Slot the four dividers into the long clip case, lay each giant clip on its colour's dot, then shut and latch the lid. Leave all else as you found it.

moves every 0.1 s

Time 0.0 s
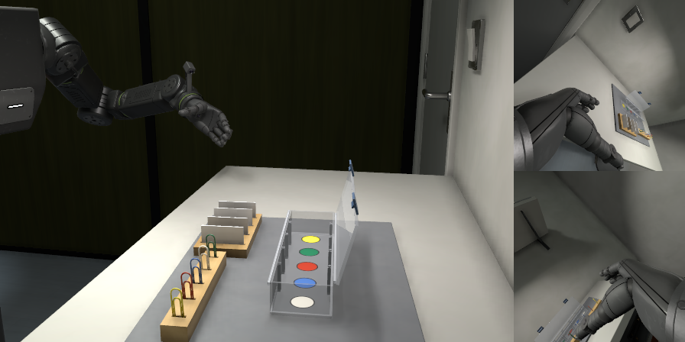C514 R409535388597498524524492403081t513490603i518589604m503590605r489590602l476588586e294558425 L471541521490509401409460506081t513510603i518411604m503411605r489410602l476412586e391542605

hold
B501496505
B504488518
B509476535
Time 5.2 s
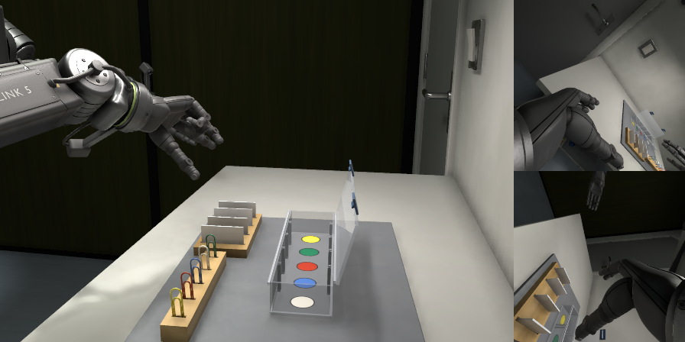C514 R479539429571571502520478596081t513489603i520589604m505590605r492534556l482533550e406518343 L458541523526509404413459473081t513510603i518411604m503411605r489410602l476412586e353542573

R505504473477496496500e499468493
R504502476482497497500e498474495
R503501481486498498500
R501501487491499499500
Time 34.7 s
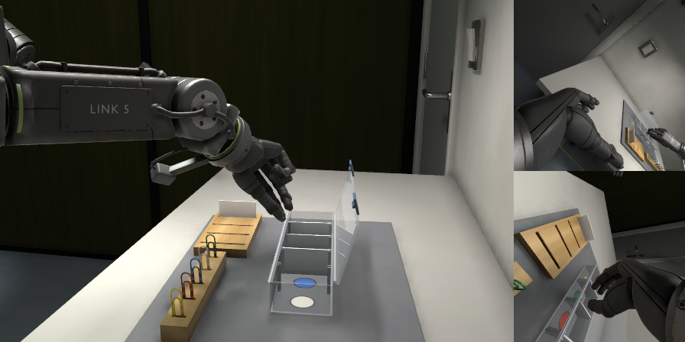C514 R504553418557582491520497598015t512525604i520553605m505553605r492534555l482533549e420508352 L458541523526509404413459473081t513510603i518411604m503411605r489410602l476412586e353542573

R465496570
R466496569498497500500
R470502561
R475510550499498500500e518507525
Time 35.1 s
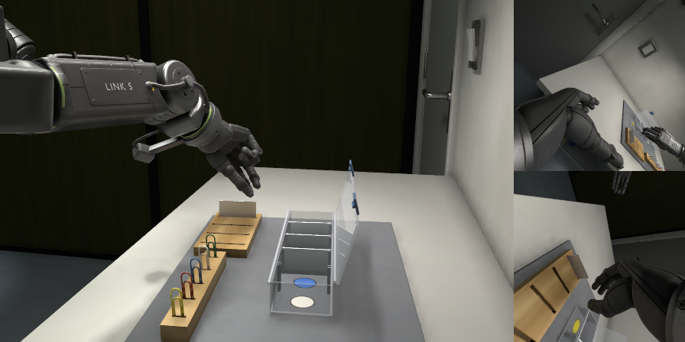C514 R493552440557582491517500599015t512525604i520553605m505553605r492534555l482533550e426508359 L458541523526509404413459473081t513510603i518411604m503411605r489410602l476412586e353542573

R483519532e512511519
R491525517
R496527506
R498525501
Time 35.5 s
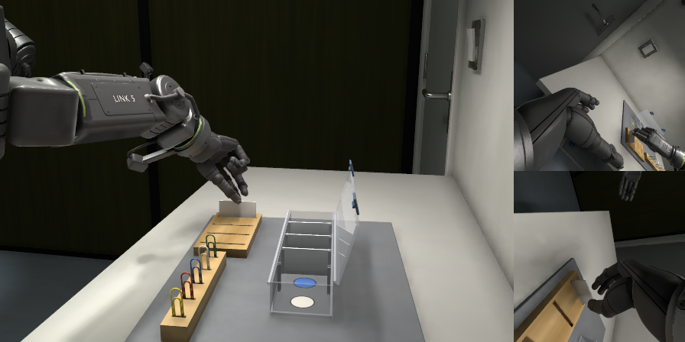C514 R490559449557582491516500599015t512525604i520553605m505553605r492534555l482533550e429513364 L458541523526509404413459473081t513510603i518411604m503411605r489410602l476412586e353542573

R498517499
R499509499
R499503499
hold
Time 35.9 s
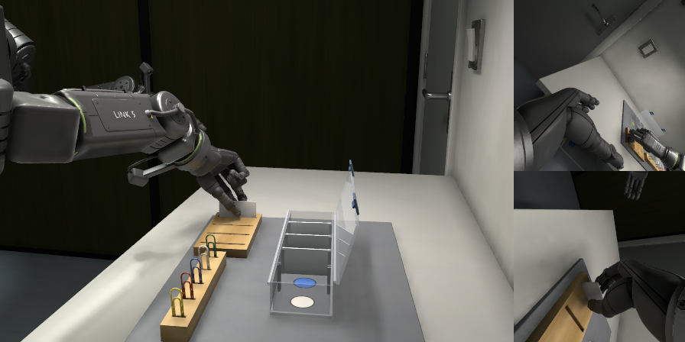C514 R489564449557582491516500599016t512525604i520554605m505553605r492534555l482533550e429515364 L458541523526509404413459473081t513510603i518411604m503411605r489410602l476412586e353542573

hold
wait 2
Rt500505500m500495500
hold
Rt500505500m500495500
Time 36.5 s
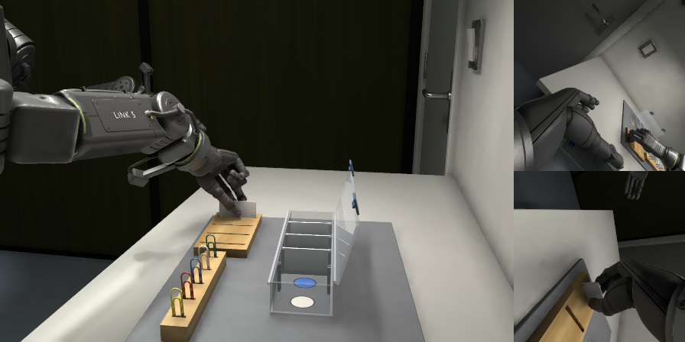C514 R489564449557582491516500599011t513529605i520554606m505550605r492534555l482533550e429515364 L458541523526509404413459473081t513510603i518411604m503411605r489410602l476412586e353542573

Rt500505500m500495500
Rt500504500m500495500
Rm500495500
Rt500503499i500497500m500499499
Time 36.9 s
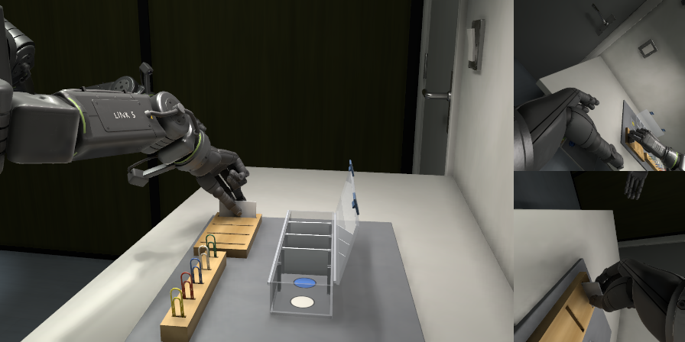C514 R489564449557582491516500599005t513532605i520554606m505545606r492534555l482533550e429515364 L458541523526509404413459473081t513510603i518411604m503411605r489410602l476412586e353542573

Rt501508497i500495499m500498498r500500498l500500498
R499497499t501509496m500497497
R499491499r500500497
R499481499t501508497i499495498l501500498
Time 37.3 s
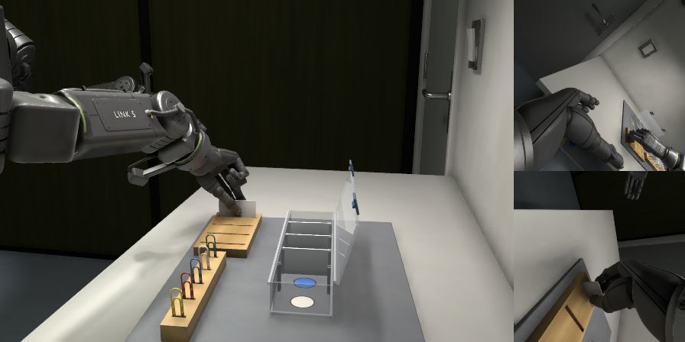C514 R489563449557582491516500599003t513533604i520552605m506545605r492534553l482533548e429515364 L458541523526509404413459473081t513510603i518411604m503411605r489410602l476412586e353542573

R499471499t500504499i499498499m500498499r500500498
R499466499t500502499i500501500r500500498l500500498
R499466500t499500500r500501498l500501499
R499472500t499501500i500499500
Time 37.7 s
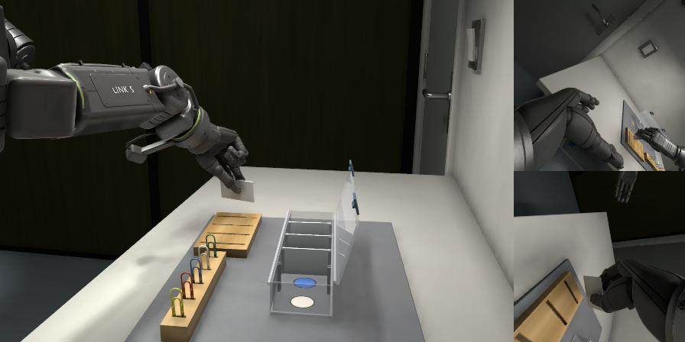C514 R489554449557582491516500599001t513534603i519550605m506545604r492534551l482533546e429510363 L458541523526509404413459473081t513510603i518411604m503411605r489410602l476412586e353542573

R499483499i500501500m499499500
hold
Ri501500500
Ri500499500
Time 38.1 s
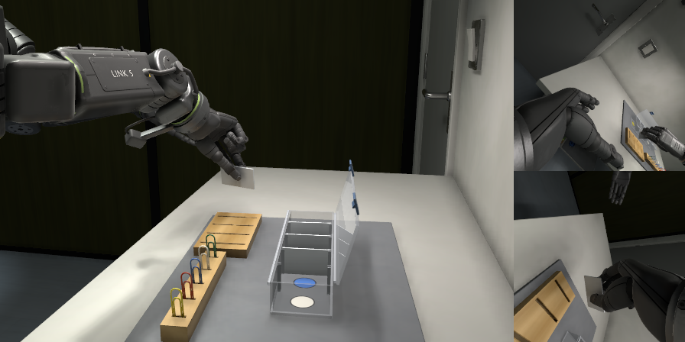C514 R489550449557582491516500599001t513534604i520551605m505545605r492534550l482534546e429507363 L458541523526509404413459473081t513510603i518411604m503411605r489410602l476412586e353542573

hold
hold
hold
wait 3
R502499488500498501500
